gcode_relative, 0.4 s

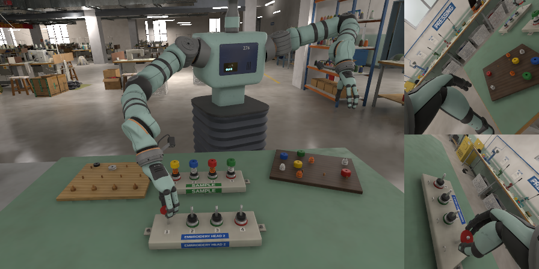R 600 -464 73, 0 -1 -100, 98 18 0, 25, tips 13 18 104, 20 55 105, 5 56 106. L 426 259 206, 0 0 -100, -94 34 0, 81, tips 13 10 103, 18 -89 104, 3 -90 105. Base. Camera 1086 -541 457, -87 31 -37, 35 94 -3

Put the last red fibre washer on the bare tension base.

T1 G91 G1 X-0.3 Y-0.3 Z-29.0 A0.0 B0.0 C0.0 S10.0
